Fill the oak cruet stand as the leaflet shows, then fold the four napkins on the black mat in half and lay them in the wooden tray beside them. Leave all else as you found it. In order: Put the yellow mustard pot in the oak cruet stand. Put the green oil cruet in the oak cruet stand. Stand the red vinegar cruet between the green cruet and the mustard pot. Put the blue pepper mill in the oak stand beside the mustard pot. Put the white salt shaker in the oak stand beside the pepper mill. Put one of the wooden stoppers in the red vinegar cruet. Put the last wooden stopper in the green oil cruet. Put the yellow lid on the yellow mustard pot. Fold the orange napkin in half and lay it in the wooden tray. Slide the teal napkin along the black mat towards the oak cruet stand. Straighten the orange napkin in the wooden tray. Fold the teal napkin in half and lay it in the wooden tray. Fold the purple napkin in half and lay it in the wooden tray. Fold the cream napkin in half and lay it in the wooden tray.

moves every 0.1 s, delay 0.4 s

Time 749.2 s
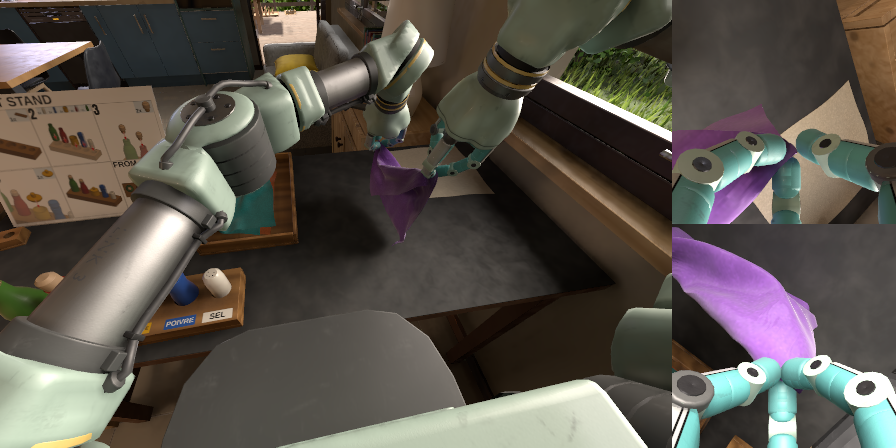C548 R539559336487595527518529406002t500489646i508502646m492503646e612523308 L525577388505585552477450584007t500517647i508497646m492497646e467535313 E490548

hold
R500498498 L499498498
R501496497 L500497497
R503493496499500500500 L501494495
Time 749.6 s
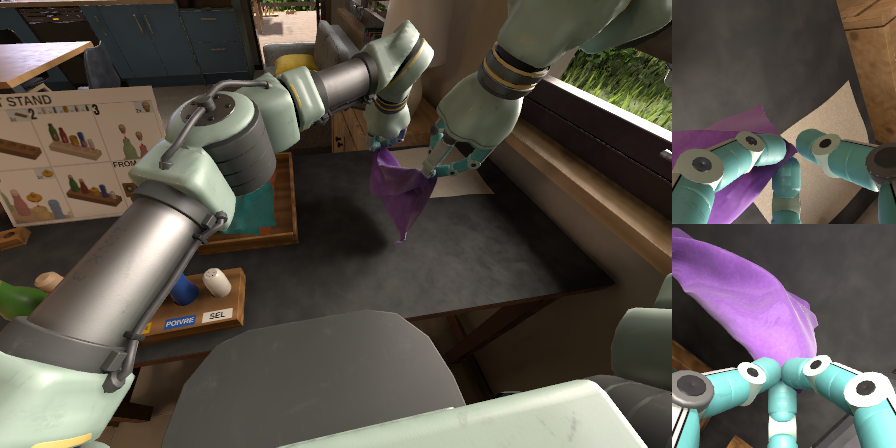C548 R539559336487595527518529406002t500489646i508502646m492503646e612523308 L525577388505585552477450584007t500517647i508497646m492497646e467535313 E490548

R504491495 L502492494
R506489494498500500500 L503490493
R507487494498500500500 L504489492499500500500
R507486494497500500500 L504489491
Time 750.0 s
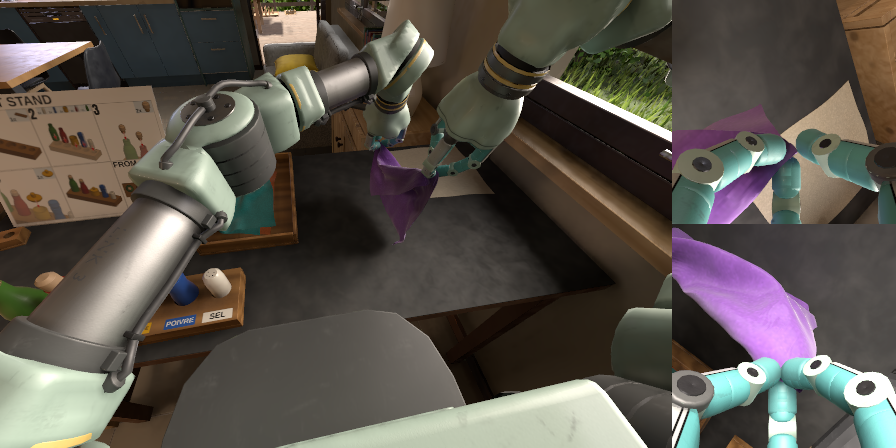C548 R540558336487595527518529406002t500489646i508502646m492503646e612523308 L525577388505585552477451584007t500517647i508497646m492497646e468535313 E490548

R507487493 L503489491
R504492493498500499500 L502492492499501500500
R501498494 L500496493
R497506495499500499500 L497502495499500500500
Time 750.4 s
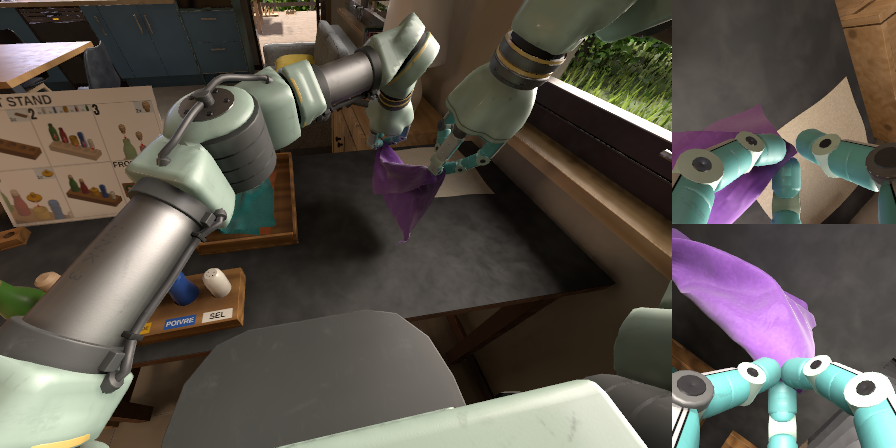C548 R542555334487596525518527405002t500489646i508502646m492503646e614522306 L526574386505586552477451584007t500517647i508497646m492497646e469533312 E490548

R493513495 L495507496
R490517496 L494511496499500501500
R488520496 L493513496
R488521496 L493513496499500501500
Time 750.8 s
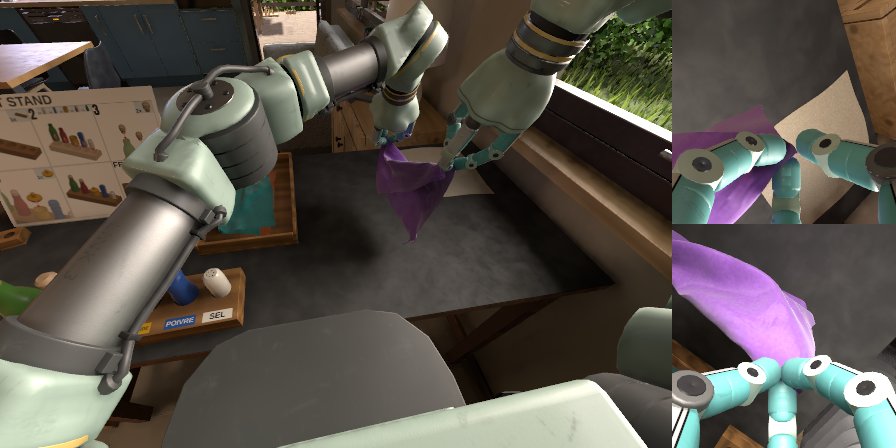C548 R543553333488597523518525405002t500489646i508502646m492503646e614521305 L527572384506586551477452585007t500517647i508497646m492497646e468532312 E490548

R488522495 L493513497499500501500
R488522495 L492513497499500501500
R487522496 L492513497499500501500
R486521496500499501500 L492513497499500502500
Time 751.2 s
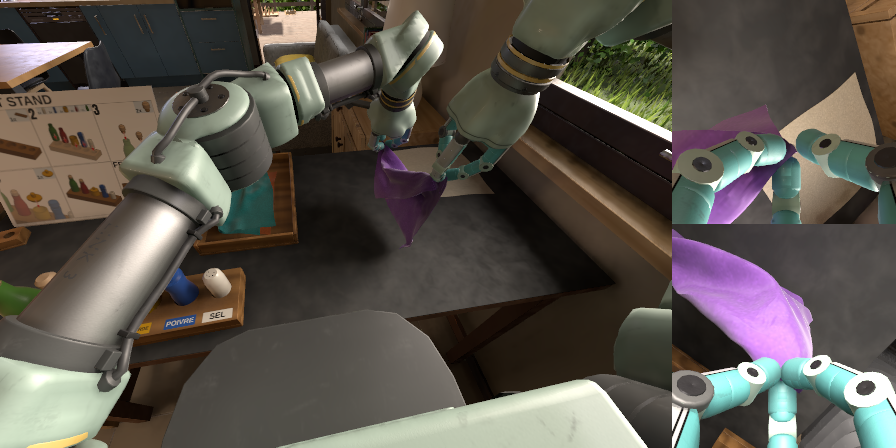C548 R541559332488597522518524405002t500489646i508502646m492503646e613524308 L526576384505587550478452585007t500517647i508497646m492497646e466534313 E490548

R486521496 L492513497
R486520497e492510509 L492513497
R485520497500500501500e491508509 L492512498499500501500
R484519497 L492512498499500501500
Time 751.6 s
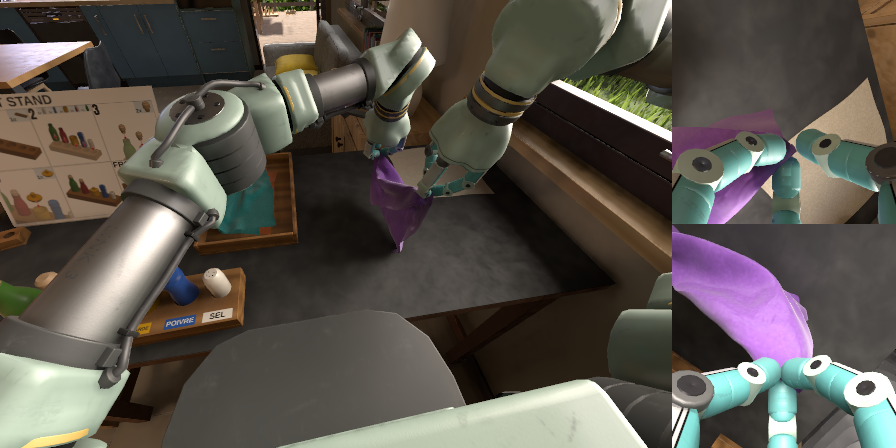C548 R537567331488597523518524405002t500489646i508502646m492503646e610527311 L524580383504587549478453586007t500517647i508497646m492497646e463536314 E490548

R484519497 L492511498499500502500
R484519498500500501500 L492512498
R484519498 L492511498499500501500
R483519498500500501500 L492511498499500501500
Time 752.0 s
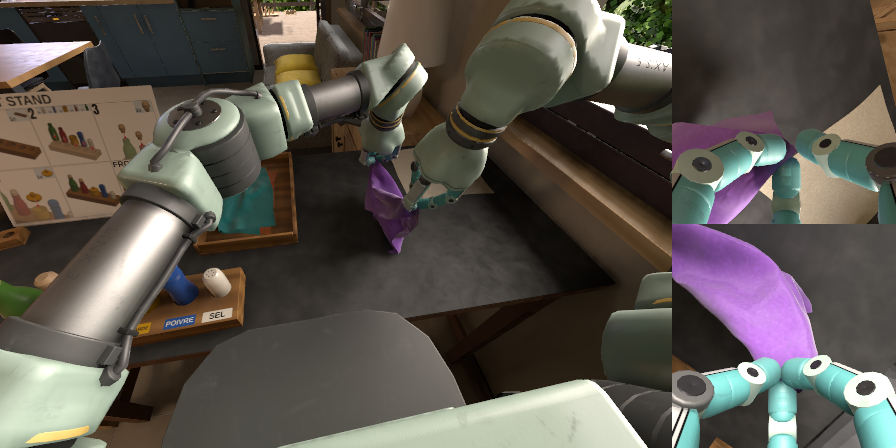C548 R532573330487597522518524405002t500489646i508502646m492503646e608530314 L521585383502588548479454586007t500517647i508497646m492497646e461538315 E490548

R483518497500500501500 L492510498
R482517497500500502500 L492509498499500501500
R482517497 L492508498
R482517497500501502500 L492507498499500501500
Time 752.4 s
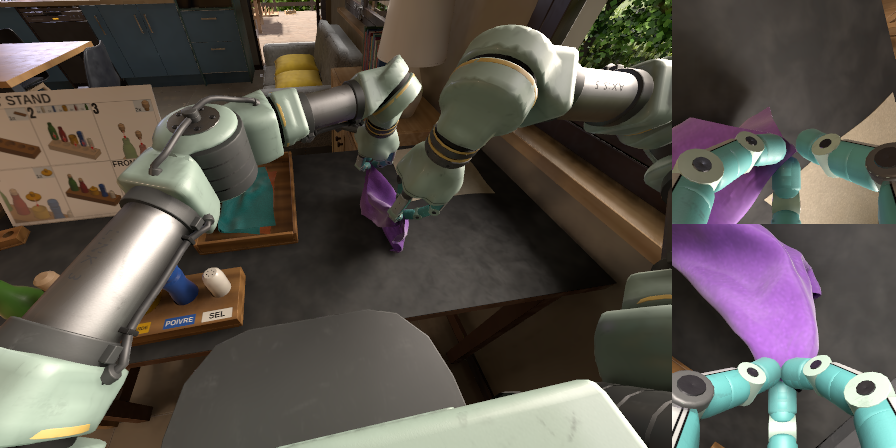C548 R528580330486597522518524405002t500489646i508502646m492503646e604533318 L519589383501588547480454587007t500517647i508497646m492497646e460540315 E490548

R482517497 L492507498
R482516497500501502500 L492507498
R482516497 L492507498500500501500
R482516496499500502500 L492507498
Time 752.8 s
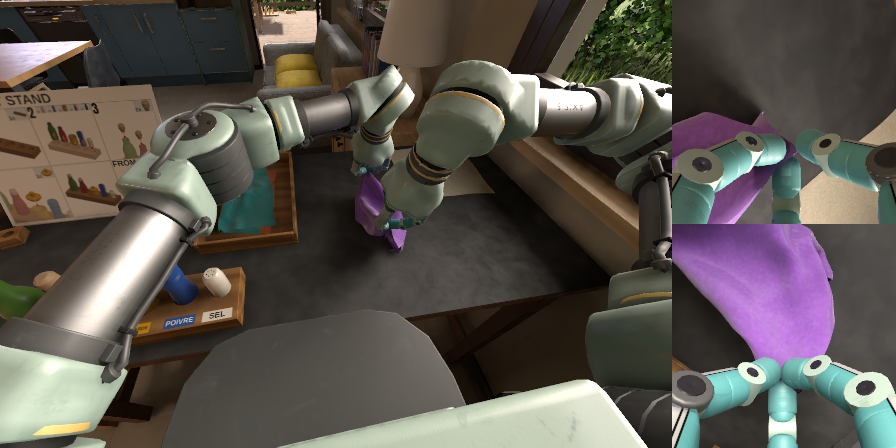C548 R522586329485596522518524405002t500489646i508502646m492503646e599536322 L517592382500589546480455587007t500517647i508497646m492497646e458542316 E490548

R482516497 L492507498499500501500
R482516497500500502500 L492507498499501501500
R482516497 L493507498
R482515497500501502500 L493507498500500501500
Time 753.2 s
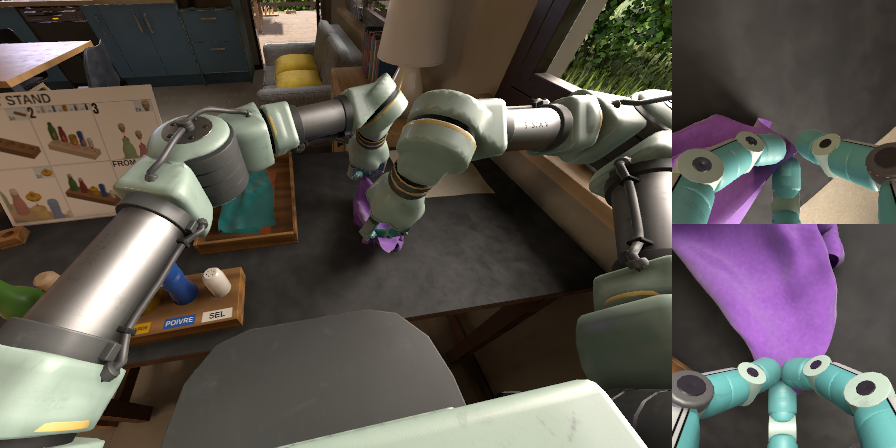C548 R516592329483596522516524404002t500489646i508502646m492503646e594540325 L515595382499589545481455587007t500517647i508497646m492497646e456543316 E490548

R483514497 L493506498500500501500
R483512497 L492505498499500501500
R483511497500500501500 L492504498499500501500
R483510497500500502500 L493504498499500501500
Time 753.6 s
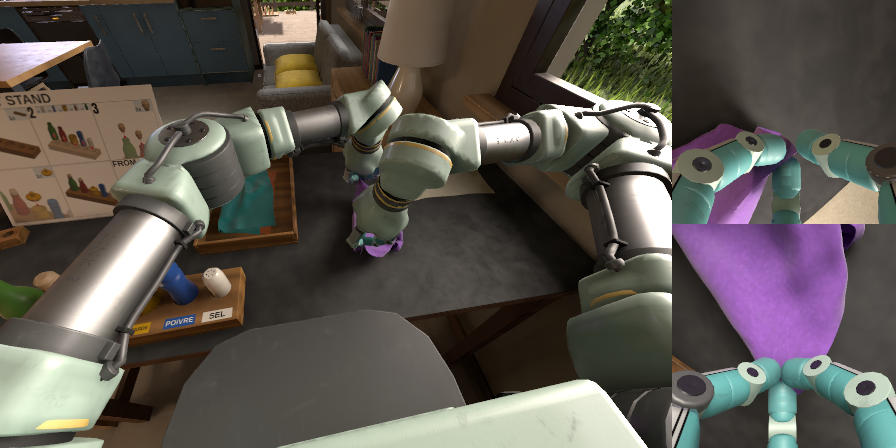C548 R511597328481596521516524404002t500489646i508502646m492503646e589544328 L513598382498589545482456588007t500517647i508497646m492497646e454544317 E490548

R483510497 L493503498
R483510497500501502500 L494503498499500502500
R483509497 L493503498
R483509497500501502500 L493503498
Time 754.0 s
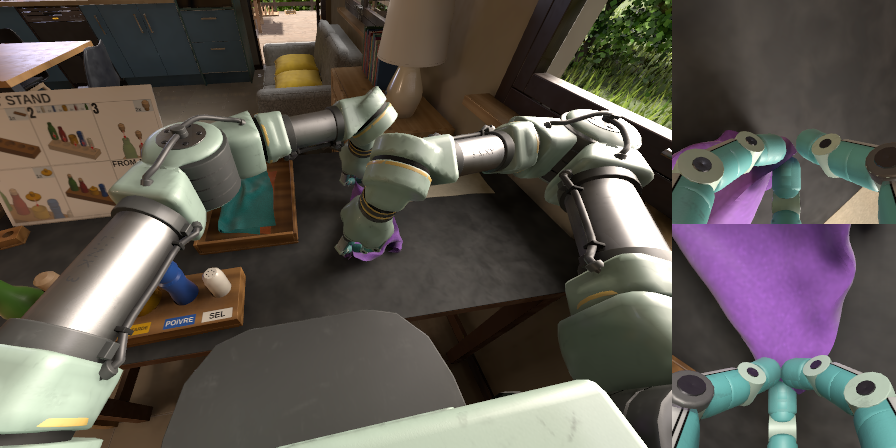C548 R505602327480596521515524404002t500489646i508502646m492503646e584548331 L510600382497590544482456588007t500517647i508497646m492497646e453545317 E490548

R483509497 L493503498500500501500
R484510497 L493503498500500501500
R484510497500500501500 L493503498499500502500
R485509497499500501500 L493503498
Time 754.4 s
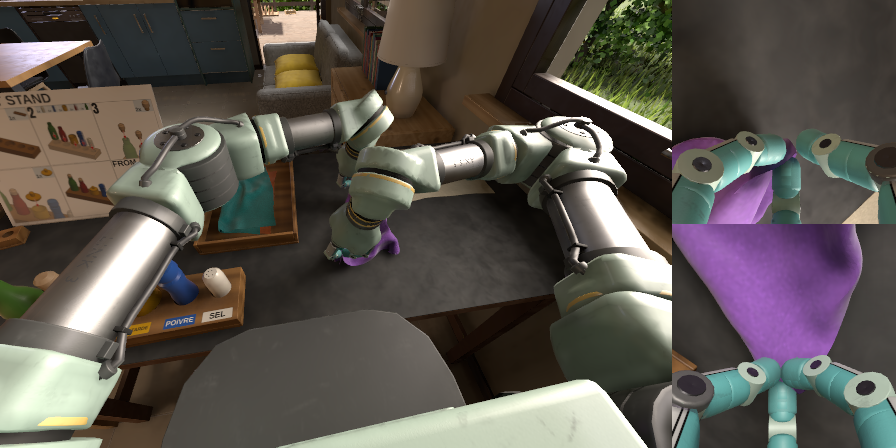C548 R500605327479595521514524404002t500489646i508502646m492503646e579551332 L508601382496590543483457589007t500517647i508497646m492497646e452546317 E490548

R486508497499500502500 L494502498
R489505498 L496501498
R492504498 L497500498
hold
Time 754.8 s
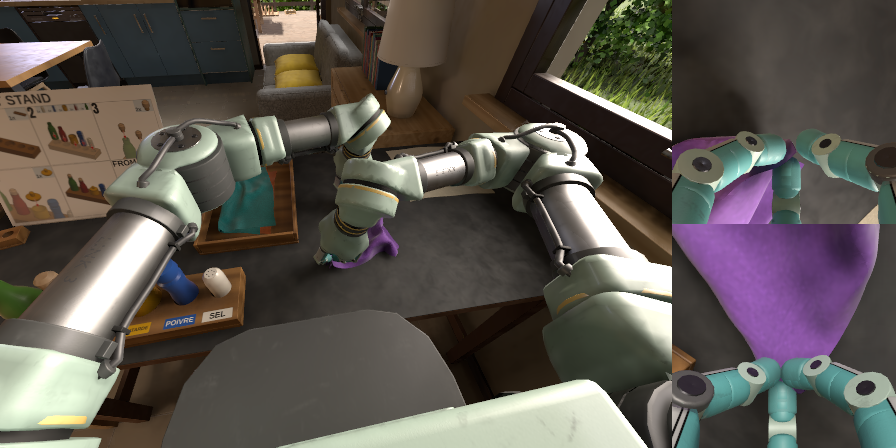C548 R495609326477595521513524404002t500489646i508502646m492503646e575554334 L506603381494590543484457589007t500517647i508497646m492497646e451546317 E490548

hold
hold
L499499499
hold
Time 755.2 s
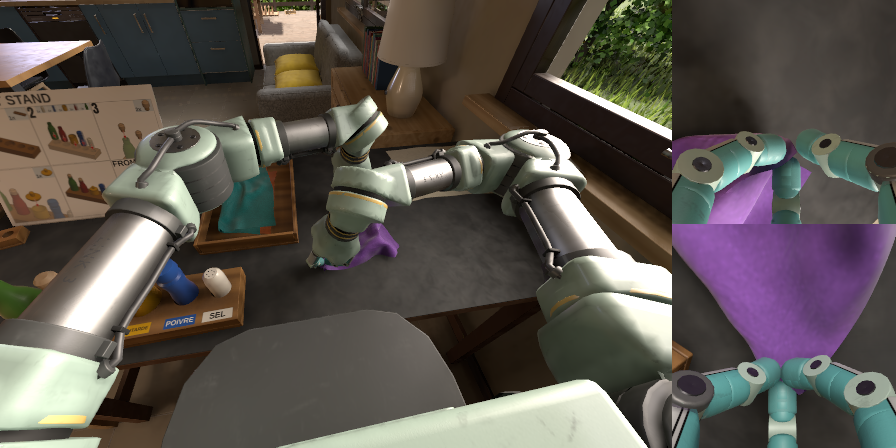C548 R492611326476595520512523404002t500489646i508502646m492503646e572556334 L505604381494590542484457589007t500517647i508497646m492497646e450546317 E490548

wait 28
R499499500 L499498500
R499499502501501500500 L499499501501500500500
R499499505 L498499504502500499500
R499499508502501500500 L497500507
R499499511503500501500 L496500511503500498500
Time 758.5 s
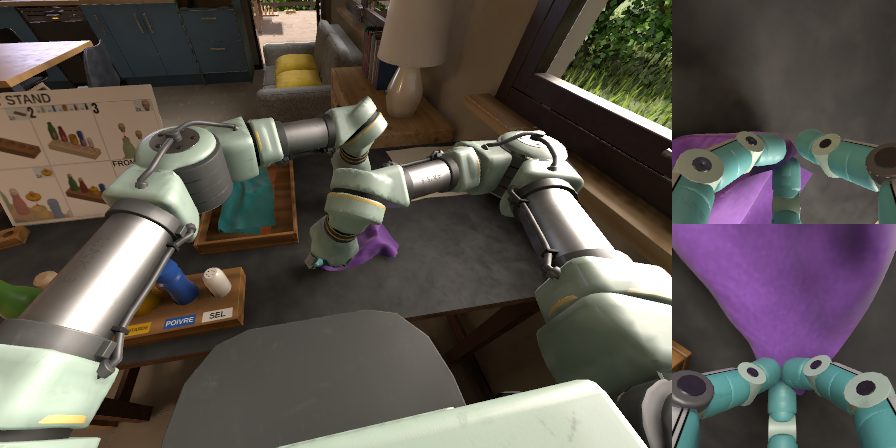C548 R492611326476595520512523404002t500489646i508502646m492503646e572556334 L505604381494590542484457589007t500517647i508497646m492497646e450547317 E490548

R498499513504500501500 L496500513503500498500
R498499514504501501500 L497500514504500497500
R498499514503501501500 L496500514504500497500
R498499515503501501500 L496500514504500497500
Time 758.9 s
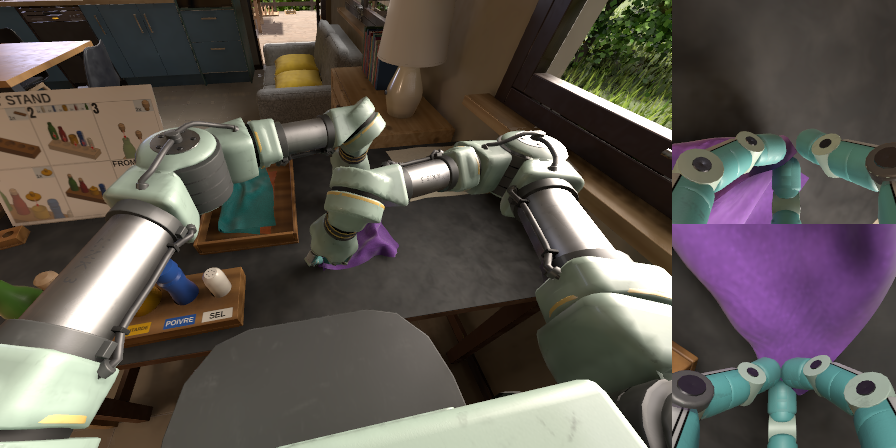C548 R491611328476595522511525404002t500489646i508502646m492503646e573556334 L505604384495590544483456588007t500517647i508497646m492497646e450547317 E490548

R499499515503501501500 L496500515504500498500
R499499515504501501500 L496500515504499498500
R499499515504501502500 L497501514504499497500
R498499515 L496501514504500497500
